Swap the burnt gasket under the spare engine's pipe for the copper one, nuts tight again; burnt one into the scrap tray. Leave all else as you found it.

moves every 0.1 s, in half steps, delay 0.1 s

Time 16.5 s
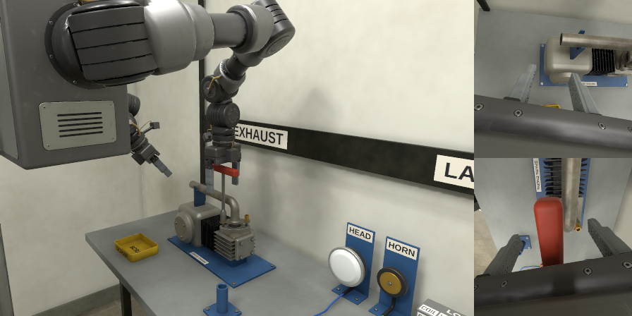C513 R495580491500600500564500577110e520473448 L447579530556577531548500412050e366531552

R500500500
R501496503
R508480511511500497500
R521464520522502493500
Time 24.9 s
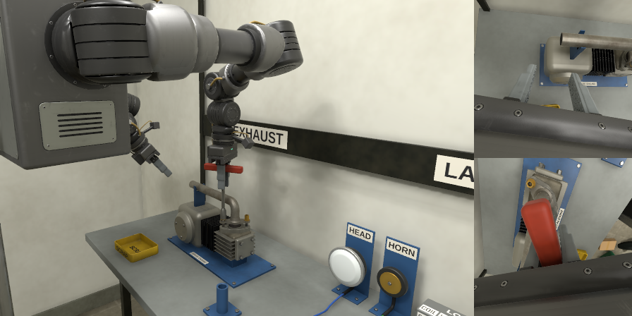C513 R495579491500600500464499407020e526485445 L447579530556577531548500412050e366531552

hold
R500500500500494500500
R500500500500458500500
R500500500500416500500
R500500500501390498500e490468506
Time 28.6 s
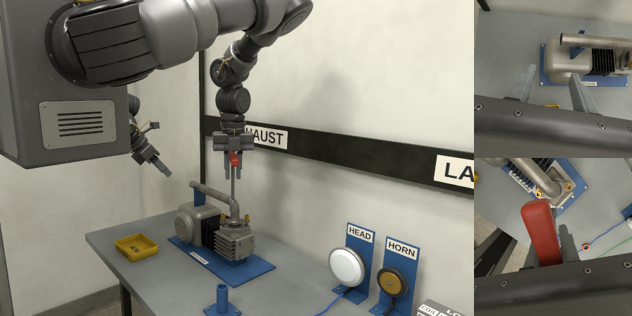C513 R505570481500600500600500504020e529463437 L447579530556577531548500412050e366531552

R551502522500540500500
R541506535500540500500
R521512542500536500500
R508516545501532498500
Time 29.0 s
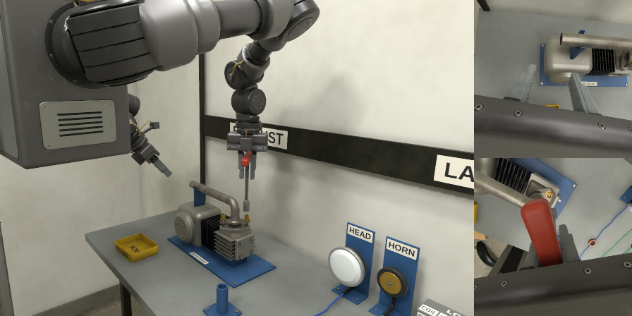C513 R513571487500600500597500477020e530467437 L447579530556577531548500412050e366531552

R498516535501524498500
R496510525501516498500
R496504512500508500500
R498500504
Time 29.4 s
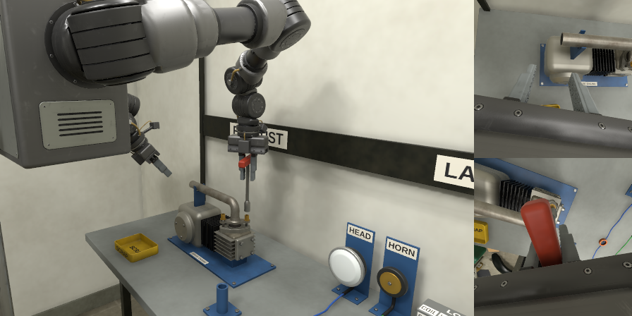C513 R513574492500600500594500465020e527471441 L447579530556577531548500412050e366531552

hold
hold
hold
R497500501499506497500
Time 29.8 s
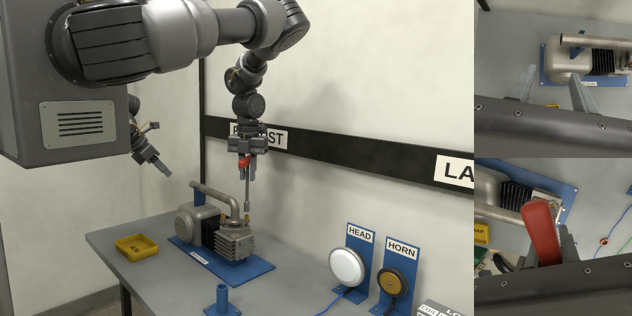C513 R513574492500600500594500465020e527471441 L447579530556577531548500412050e366531552

R494502503498514495500
R491504504497520492500
R491506504496524491500
R491506504496522491500
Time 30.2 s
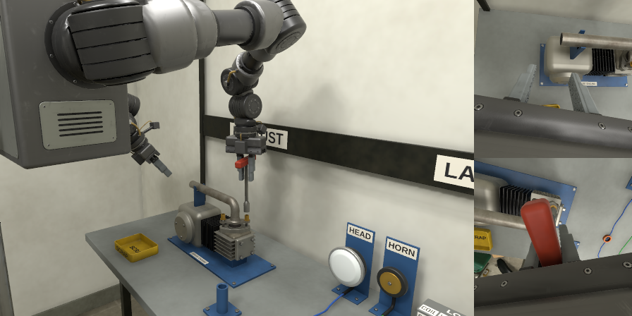C513 R512575493504600498589495454020e524472444 L447579530556577531548500412050e366531552

R491506504497520494500
R495504502
R498506499499504497500
R501508498
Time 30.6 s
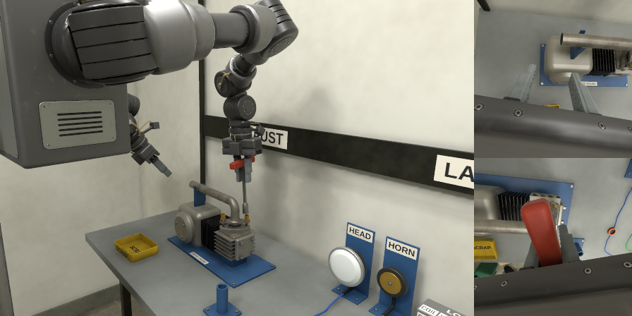C513 R510576494507600496584491447020e522474447 L447579530556577531548500412050e366531552

R501510498
R506506497
R510502494
R511500492503496504500
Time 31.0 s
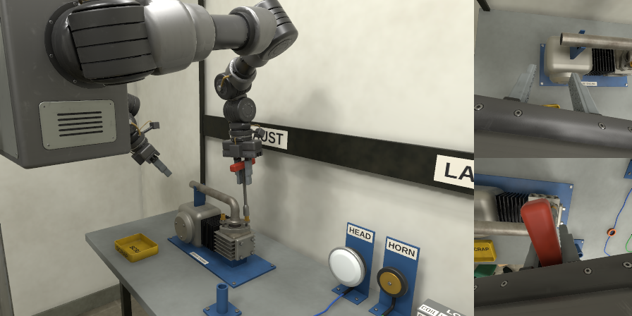C513 R511577493507600495584491447020e522475446 L447579530556577531548500412050e366531552

R514500491505492507500
R514502491506502510500
R511502492506516510500
R506506497503512504500
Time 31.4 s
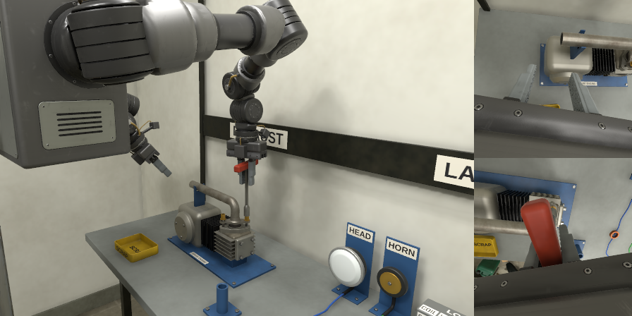C513 R513577492500600500584500445020e528475441 L447579530556577531548500412050e365531552

R500508500500498500500
hold
hold
hold
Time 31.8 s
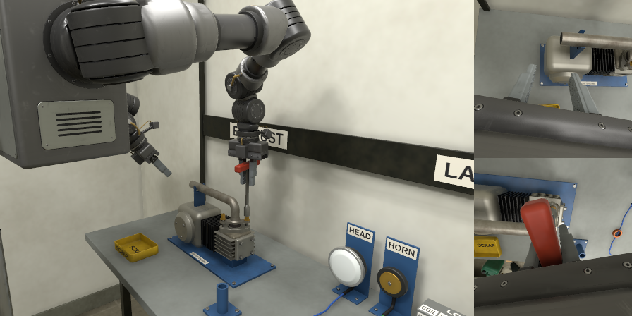C513 R513577492501600500584499446020e528475441 L446579530556577531548500412050e366531552

hold
R501500498
R497492501
R491490509495500493500
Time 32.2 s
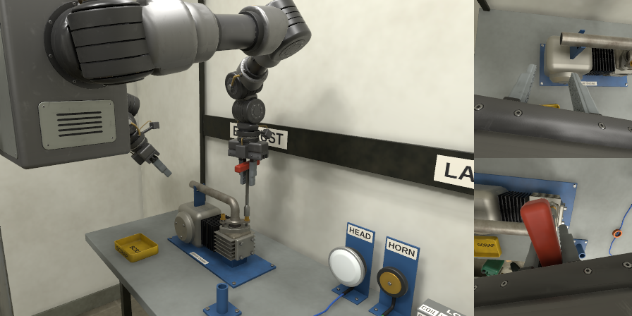C513 R513577492500600500584500446020e528475441 L447579530556577531548500412050e366531552

R483492516491498486500
R481502515491498486500
R489506508
R504506497
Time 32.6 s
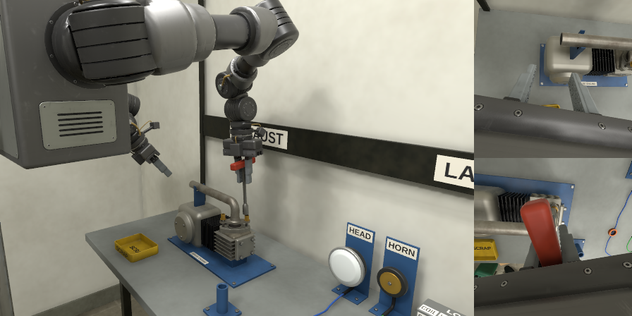C513 R510577495507600495584491447020e521475447 L446579530556577531548500412050e366531552

R515502490500502500500
R513500484502506501500
R506502485502508501500
R504502488503498504500
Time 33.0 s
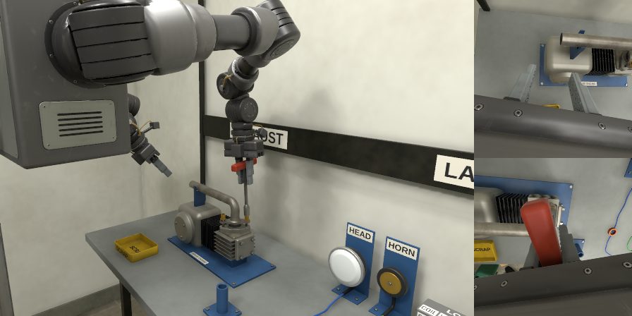C513 R512577493506600497583493444020e524475445 L447579530556577531548500412050e366531552

R507502490503486506500e516494483
R508502493504492509500
R509504496504508509500
R505506498502510505500
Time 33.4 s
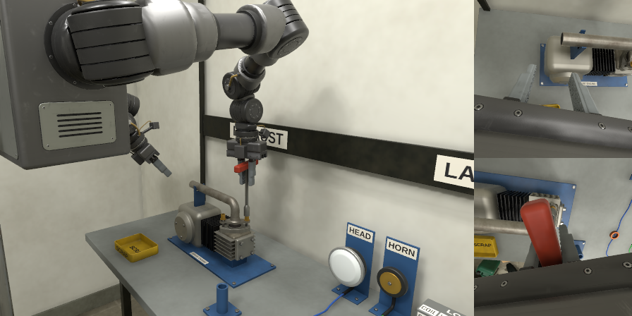C513 R513577492501600500584499447020e528475441 L447579530556577531548500412050e366531552

R501508503499502502500
R496508503498496499500
hold
R499508502500498500500
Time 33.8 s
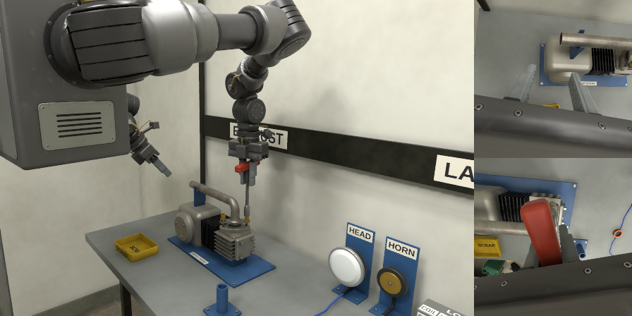C513 R513577492501600500584500446020e528475441 L446579530556577531548500412050e366531552

R500508500
hold
R500502500
R500494500
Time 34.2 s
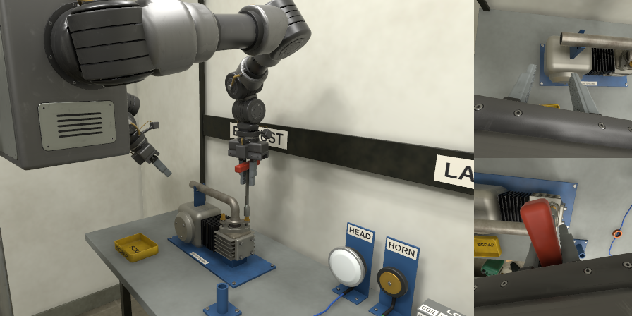C513 R513577492500600500584500446020e528475441 L447579530556577531548500412050e366531552

R500484500
R499474502
R500474500
R498484499
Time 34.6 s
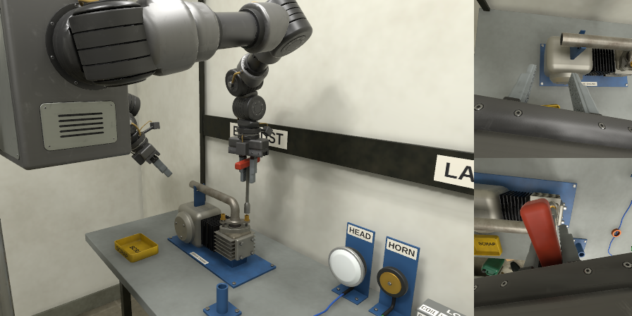C513 R513574492500600500584500446020e528472440 L447579530556577531548500412050e366531552

hold
hold
hold
R488512505495500493500
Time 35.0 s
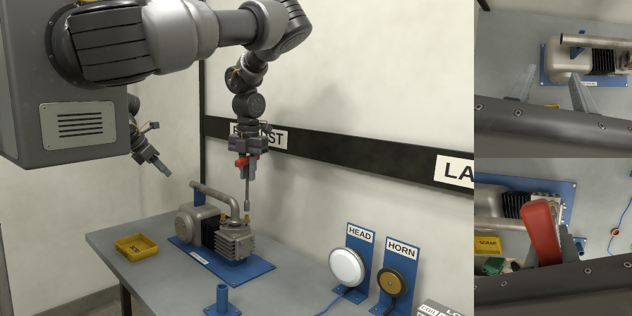C513 R513573492500600500584500446020e528472440 L447579530556577531548500412050e366531552

R478522507490500485500
R478524507491500486500
R489516503
R504508497
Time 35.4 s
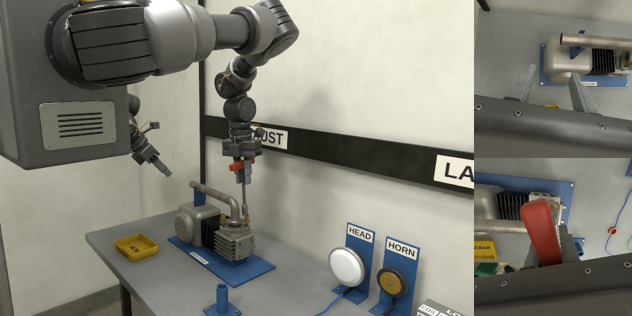C513 R510577493507600495584491446020e522475447 L446579530556577531548500412050e366531552

R513502493500498500500
R517502493502494501500
R517504498501492503500
R513504500502502505500
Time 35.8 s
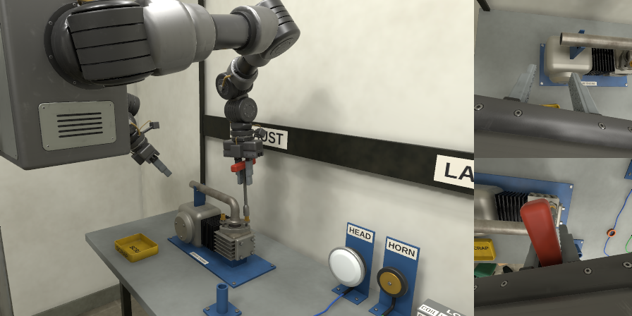C513 R512577493506600497586493449020e524475445 L447579530556577531548500412050e366531552

R513504498503514506500
R510504494506508505500
R508506493506494505500
R505508496
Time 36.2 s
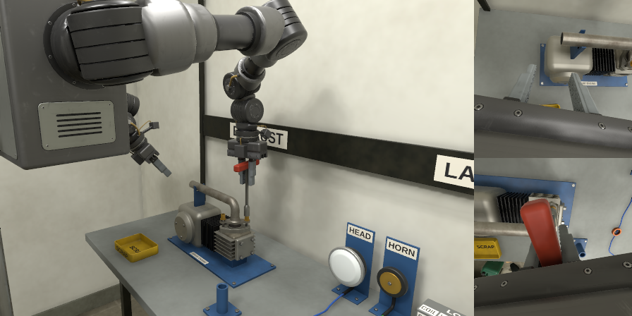C513 R513577492501600500585499447020e527475442 L447579530556577531548500412050e366531552

R501510498502500501500
hold
hold
hold
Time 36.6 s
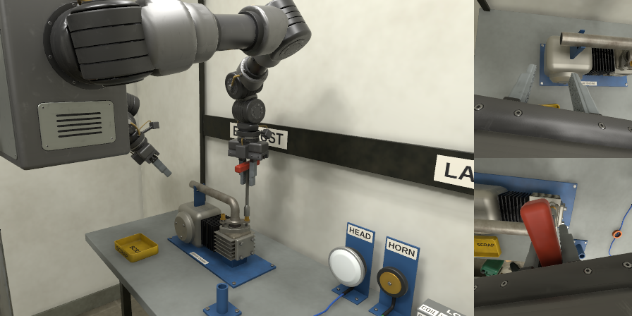C513 R513577492501600500585500447020e528475441 L446579530556577531548500412050e366531552

hold
R501502498
R500494500500506500500
R500492500499532502500
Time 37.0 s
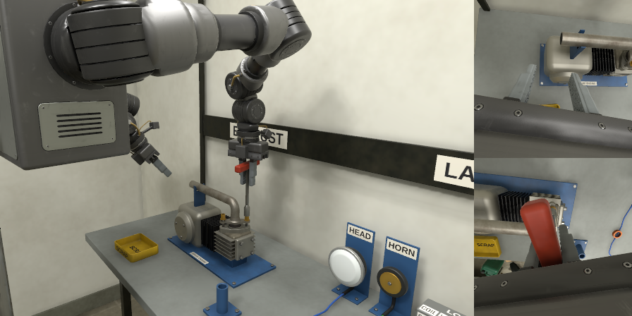C513 R513577492500600500584500446020e528475441 L447579530556577531548500412050e366531552

R500492500499562502500
R499496497500582500500e506514497
R499498497500586500500
R500498500500586500500
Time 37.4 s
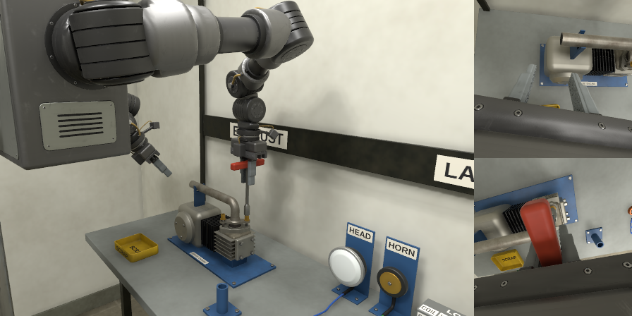C513 R513576492500600500550500413020e530478440 L447579530556577531548500412050e366531552

R501500503498582499500
R498500512490554497500
R495500522484524496500
R492504520486504497500
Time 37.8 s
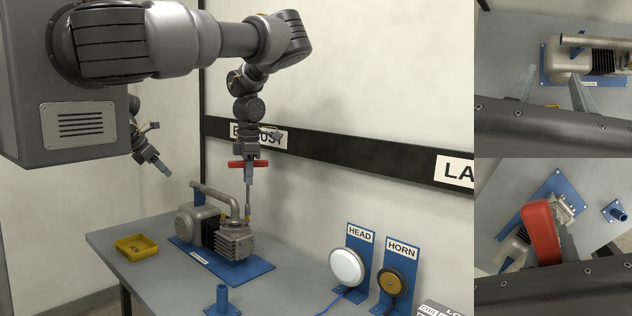C513 R513577494501600494513494401020e526481444 L447579530556577531548500412050e366531552

R494508511
R499506493
R504502484502498501500
R504504479504490502500
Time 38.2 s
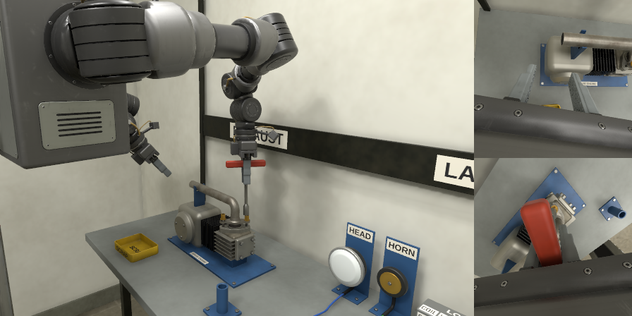C513 R512577494502600492514492401020e524481446 L446579530556577531548500412050e366531552

R503504486507480504500
R503502490505474503500
R502498492504472502500
R499498493502472501500e502488496
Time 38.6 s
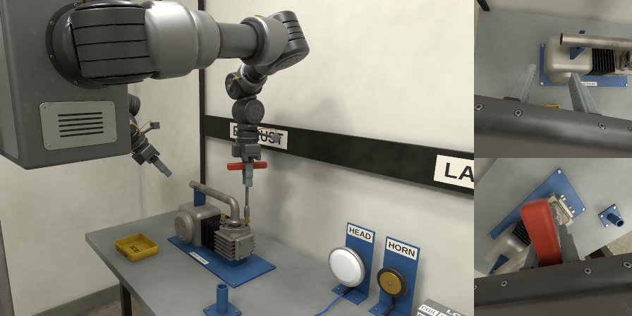C513 R513578492500600497528497404020e528481442 L447579530556577531548500412050e366531552

R499498493502472501500
R501498494500472500500
R502498496499472502500
R502498496497474501500
